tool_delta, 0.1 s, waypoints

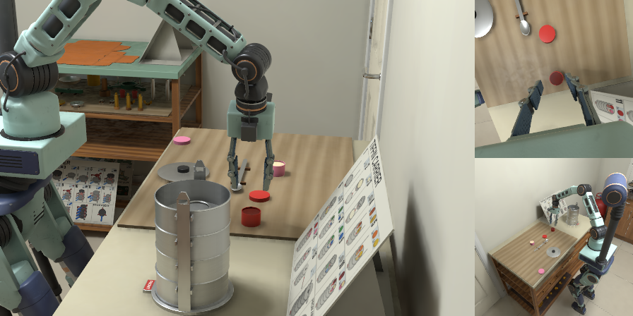R 41 584 1388, 2 98 21, 99 0 -13, 57. Base. Camera 1552, 1 36 93, 100 -2 0

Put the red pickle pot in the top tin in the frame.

R494502517 B500500500
